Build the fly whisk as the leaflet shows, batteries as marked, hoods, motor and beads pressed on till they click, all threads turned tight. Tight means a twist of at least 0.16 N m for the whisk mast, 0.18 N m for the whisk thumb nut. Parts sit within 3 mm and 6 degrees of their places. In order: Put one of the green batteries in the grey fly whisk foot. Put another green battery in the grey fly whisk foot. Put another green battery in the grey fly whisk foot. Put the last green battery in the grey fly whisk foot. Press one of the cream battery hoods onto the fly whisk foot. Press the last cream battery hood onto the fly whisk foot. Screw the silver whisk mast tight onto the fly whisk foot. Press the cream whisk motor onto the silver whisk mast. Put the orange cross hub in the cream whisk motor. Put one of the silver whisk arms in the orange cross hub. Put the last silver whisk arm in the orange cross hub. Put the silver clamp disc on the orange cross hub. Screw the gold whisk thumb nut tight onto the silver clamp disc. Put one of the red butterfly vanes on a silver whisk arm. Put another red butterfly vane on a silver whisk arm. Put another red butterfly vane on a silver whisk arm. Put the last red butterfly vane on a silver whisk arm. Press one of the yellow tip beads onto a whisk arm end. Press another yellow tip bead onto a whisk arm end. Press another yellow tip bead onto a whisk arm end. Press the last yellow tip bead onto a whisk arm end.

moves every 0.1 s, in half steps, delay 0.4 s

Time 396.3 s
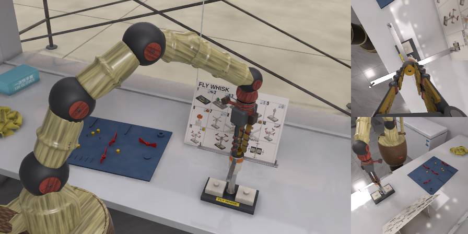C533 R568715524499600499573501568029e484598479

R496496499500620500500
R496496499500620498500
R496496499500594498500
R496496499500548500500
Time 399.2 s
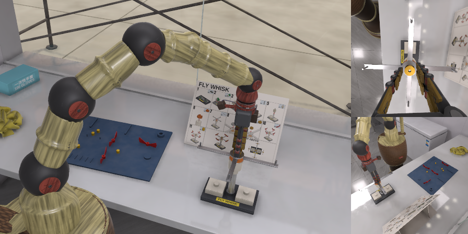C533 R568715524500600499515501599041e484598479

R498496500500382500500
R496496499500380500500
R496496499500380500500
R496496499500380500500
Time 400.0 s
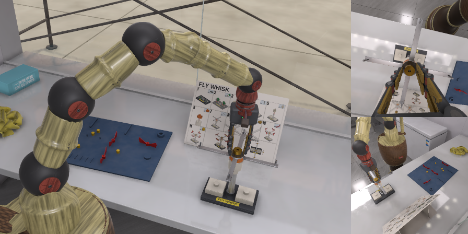C533 R568715524500600501400500498041e484598479

R496496499500430498500
R497496497500474498500
hold
hold
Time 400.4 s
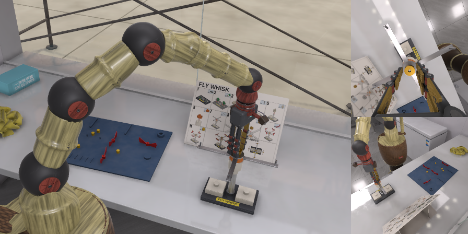C533 R568715524500600501438500422041e484598479

R498496500
hold
hold
R496496499500508500500
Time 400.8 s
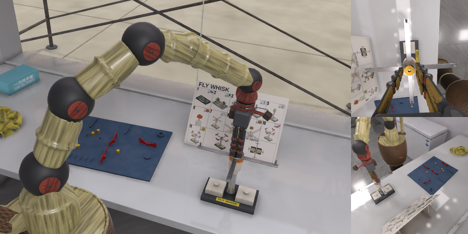C533 R568715524500600501465501406035e484598479

R498496500500548500490
R498496500500592500500
R499496498500614500500
R499496498500618500500
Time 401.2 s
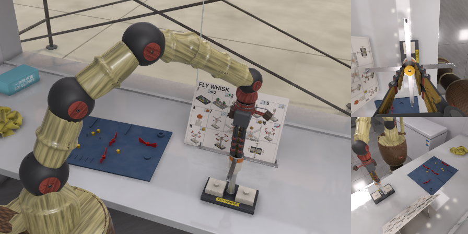C533 R568715524500600501465501406030e484598479

R499496498500620500500
R497496497500620500500
R497496497500620500500
R497496497500620500500
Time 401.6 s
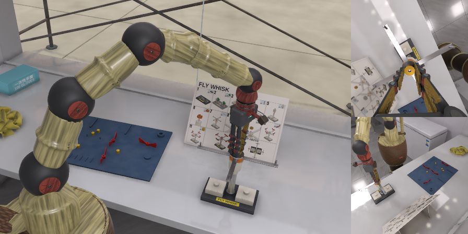C533 R568715524500600501421501438030e484598479

R497496497502620500500
R497496497500620500500
R497496497500620500500
R497496497500620500500
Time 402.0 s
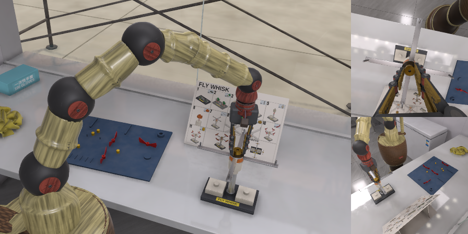C533 R568715524501600500402501521029e484598479

R497496497500620500500
R496496499500620500500
R496496499500620500500
R496496499500620498500
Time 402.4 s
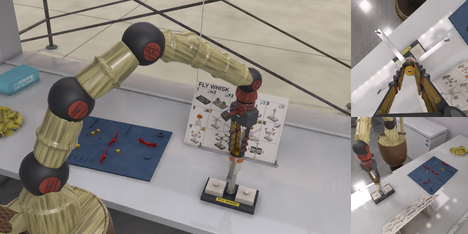C533 R568715524500600500453501588029e484598479

R496496499500620498500
R496496499500620500500
R496496499502620500500
R496496499502620500500
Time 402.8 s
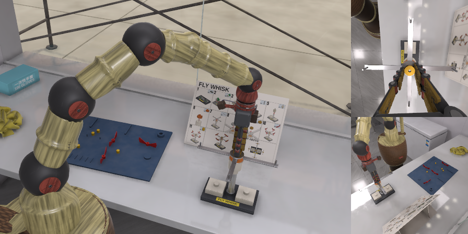C533 R568715524500600499537501593029e484598479

R496496499500620500500
R496496499500620500500
R496496499500620500500
R496496499500612500500
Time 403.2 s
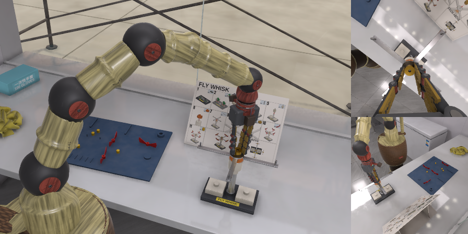C533 R568716524499600499595501531029e484598479

R496496499500572500500
R496496499500528500500
hold
hold
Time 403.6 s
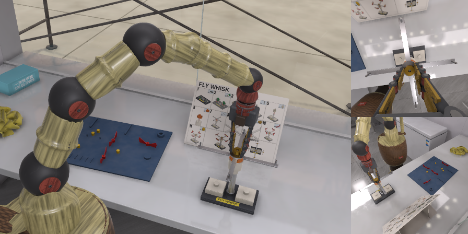C533 R568716524499600500585501447029e484598479

R496496499500500500512
Re509496506
hold
hold
hold
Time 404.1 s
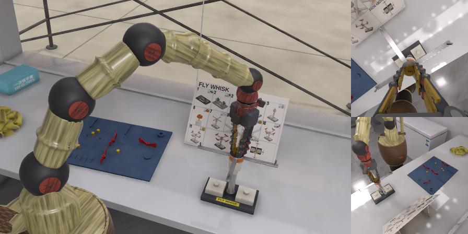C533 R568716524499600500564501423029e484598479

hold
hold
hold
R499496498500492500500
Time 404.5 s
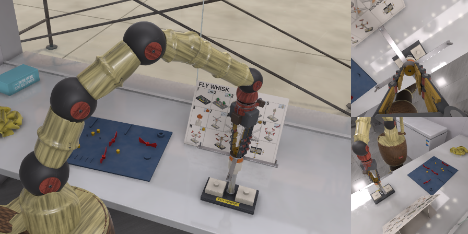C533 R568716524499600500564501423034e484598479

R497496497500452500500
R497496497500408498500
R497496497500384498500
R496496499500380500500
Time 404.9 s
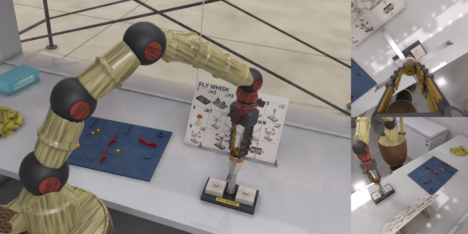C533 R568716524499600500564501423042e485598479

R498496500500380500500
R499496498500380500500
R499496498498380500500
R497496497498380500500
